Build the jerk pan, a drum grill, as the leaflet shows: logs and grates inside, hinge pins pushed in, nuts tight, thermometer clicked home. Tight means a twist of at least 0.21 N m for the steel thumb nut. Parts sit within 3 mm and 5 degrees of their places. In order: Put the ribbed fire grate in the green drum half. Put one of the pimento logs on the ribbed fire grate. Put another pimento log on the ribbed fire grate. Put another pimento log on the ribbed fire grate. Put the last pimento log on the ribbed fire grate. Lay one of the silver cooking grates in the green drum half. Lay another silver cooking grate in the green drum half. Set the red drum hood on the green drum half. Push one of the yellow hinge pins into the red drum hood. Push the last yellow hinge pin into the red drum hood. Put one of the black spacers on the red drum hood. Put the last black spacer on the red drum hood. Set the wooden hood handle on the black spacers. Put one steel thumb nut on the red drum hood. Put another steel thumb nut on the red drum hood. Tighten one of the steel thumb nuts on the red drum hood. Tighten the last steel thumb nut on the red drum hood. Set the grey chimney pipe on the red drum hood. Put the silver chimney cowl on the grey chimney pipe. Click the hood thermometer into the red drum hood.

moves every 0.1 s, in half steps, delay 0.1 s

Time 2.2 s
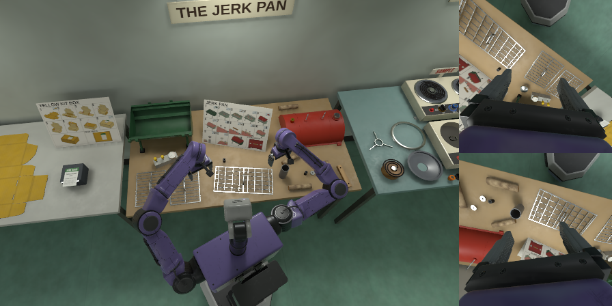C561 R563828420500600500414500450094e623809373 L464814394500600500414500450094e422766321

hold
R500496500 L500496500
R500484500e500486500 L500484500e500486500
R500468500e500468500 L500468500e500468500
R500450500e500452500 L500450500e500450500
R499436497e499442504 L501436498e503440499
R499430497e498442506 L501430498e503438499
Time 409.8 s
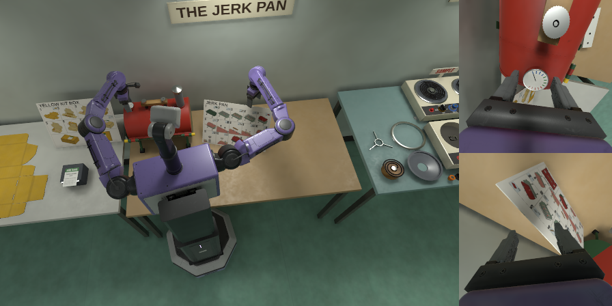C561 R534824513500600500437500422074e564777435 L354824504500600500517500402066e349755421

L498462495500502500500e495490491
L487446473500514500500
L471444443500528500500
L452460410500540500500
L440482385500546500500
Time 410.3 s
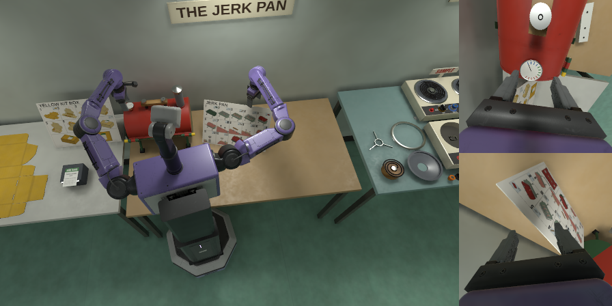C561 R535824513500600500437500422074e564778435 L350815498499600500506500400066e343750414

L433506372498546499500e401482381
L433522367498544499500e401502376
L433530367498542499500e408518375
L433532367498542499500e418530372
L433534367498540499500e426542369
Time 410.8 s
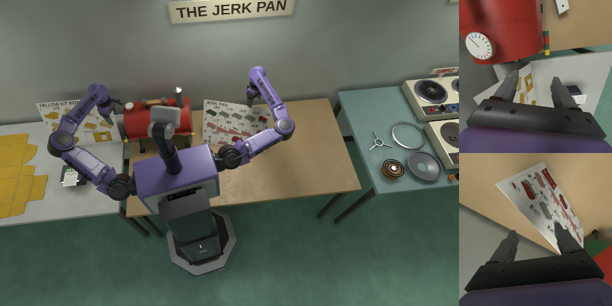C561 R534824513500600500437500422074e564777435 L337818472499600501476501403066e324749390

L435534368498540499500e435556368
L436534371498538499500e443568369
L439534378498538499500e455580376
L450528400497530501500
L463522425497524501500
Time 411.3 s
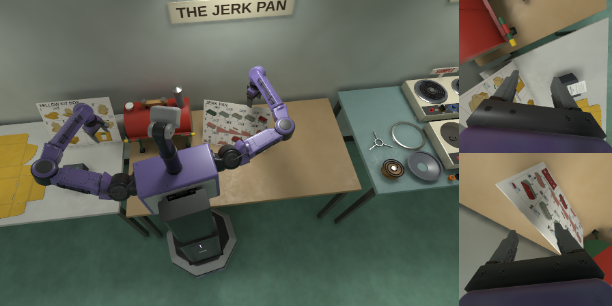C561 R534824513500600500437500422074e564777435 L324825448500600501452501412066e313763365

L479514455
hold
hold
hold
hold
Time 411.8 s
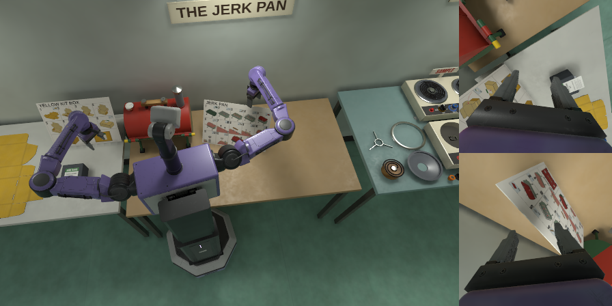C561 R534824513500600500437500422074e564778435 L321826443500600500447500415066e311768359

hold
hold
hold
hold
hold
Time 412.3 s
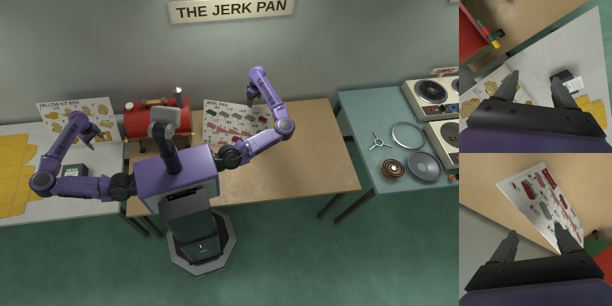C561 R534824513500600500437500422074e564778435 L321826442500600500447500415066e312767359

hold
hold
hold
hold
hold
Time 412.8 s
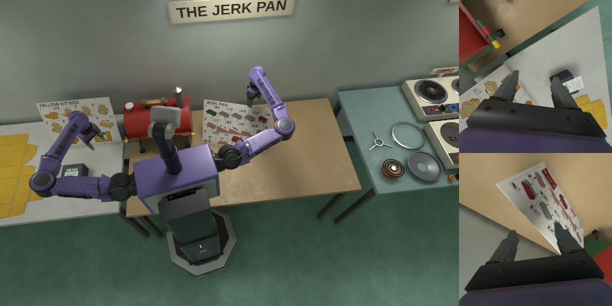C561 R534824513500600500437500422074e564778435 L321826442500600500447500415066e312767359

done
